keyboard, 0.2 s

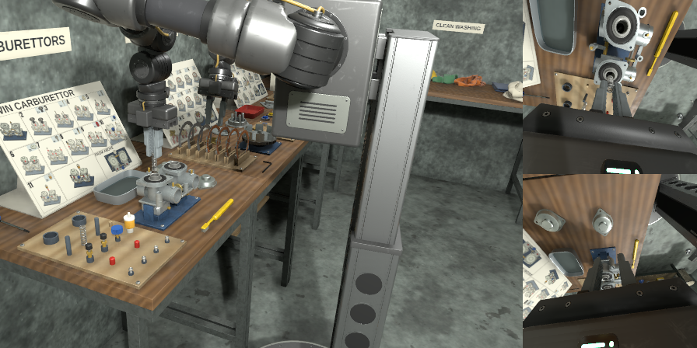R -118 378 1251, -8 94 -33, 97 0 -23, 28. L -242 391 1004, 0 100 0, 93 0 -36, 12. Base. Camera 1428, 3 40 92, 100 -6 0

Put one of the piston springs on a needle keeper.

L> d1 f9 x12
